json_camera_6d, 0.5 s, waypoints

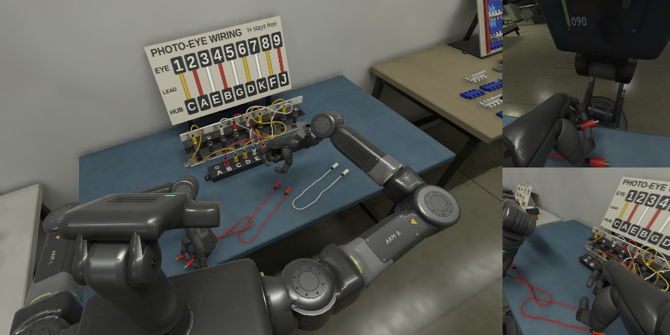R 65 7 829, -27 86 44, -73 -48 49, 10, tips 18 29 106, 18 65 107, 6 43 74, -10 41 66, -21 39 60. L -173 277 765, -34 81 48, -77 -53 34, 2, tips 19 -34 106, 20 -58 108, 7 -45 62, -10 -42 56, -22 -42 51. Base. Camera 785, -6 -67 -74
{"right": {"position": [0.065, 0.007, 0.829], "rotation": [-0.627, 0.191, -0.755, -0.732, -0.477, 0.487], "gripper": 0.010, "thumb": [0.018, 0.029, 0.106], "index": [0.018, 0.065, 0.107], "middle": [0.006, 0.043, 0.074], "ring": [-0.010, 0.041, 0.066], "little": [-0.021, 0.039, 0.060]}, "left": {"position": [-0.173, 0.277, 0.765], "rotation": [-0.534, 0.250, -0.808, -0.772, -0.534, 0.345], "gripper": 0.002, "thumb": [0.019, -0.034, 0.106], "index": [0.020, -0.058, 0.108], "middle": [0.007, -0.045, 0.062], "ring": [-0.010, -0.042, 0.056], "little": [-0.022, -0.042, 0.051]}, "base": [0.000, 0.000, 0.000]}

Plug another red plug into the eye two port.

{"right": {"position": [0.065, 0.007, 0.829], "rotation": [-0.627, 0.191, -0.755, -0.732, -0.477, 0.487], "gripper": 0.010, "thumb": [0.018, 0.029, 0.106], "index": [0.018, 0.065, 0.107], "middle": [0.006, 0.043, 0.074], "ring": [-0.010, 0.041, 0.065], "little": [-0.021, 0.039, 0.060]}, "left": {"position": [-0.167, 0.178, 0.811], "rotation": [-0.372, 0.615, -0.695, -0.889, -0.452, 0.076], "gripper": 0.000, "thumb": [0.019, -0.042, 0.102], "index": [0.021, -0.050, 0.103], "middle": [0.007, -0.045, 0.062], "ring": [-0.011, -0.042, 0.056], "little": [-0.021, -0.041, 0.051]}, "base": [0.000, 0.000, 0.000]}
